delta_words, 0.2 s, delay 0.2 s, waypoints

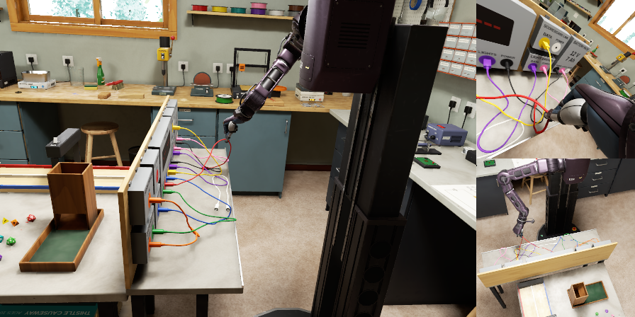R -13 452 1306, -8 99 -7, -69 0 72, 0, tips 23 40 104, 15 39 104, 5 37 58, -8 34 51, -18 34 46. Base. Camera 611, 2 38 93, 100 -6 0

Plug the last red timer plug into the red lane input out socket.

R left 9 up 49 near 29 tipnear 10 cw 9 tipleft 13t490506498i501496499m500500500r500500500l500500500 B500501501
